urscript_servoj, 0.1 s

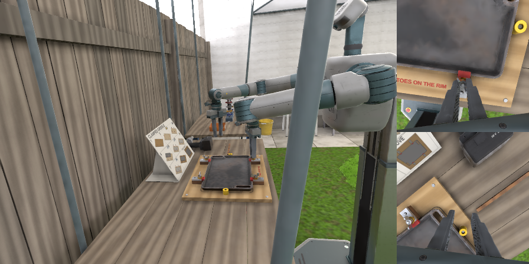R joints 77 48 -80 86 -99 90 83, 665 -364 933, 0 0 -100, -71 -70 0, 35. L joints 79 -11 -102 87 79 -80 -62, 451 -206 853, 0 0 -100, 30 -96 0, 14. Torso joints 753. Base. Camera 487 1111 1372, 20 -94 -27, -98 -18 -8
servoj([1.3398, 0.8408, -1.3924, 1.5003, -1.7280, 1.5670, 1.4408]) # right
rq_move(185) # right
servoj([1.3764, -0.1933, -1.7869, 1.5251, 1.3800, -1.3890, -1.0838]) # left
rq_move(226) # left
set_torso([0.753])
set_base([0.000, 0.000, 0.0000])

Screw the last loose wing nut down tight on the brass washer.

servoj([1.3742, -0.1927, -1.7842, 1.5228, 1.3792, -1.3934, -1.0447]) # left
rq_move(234) # left
set_base([0.000, 0.000, 0.0004])
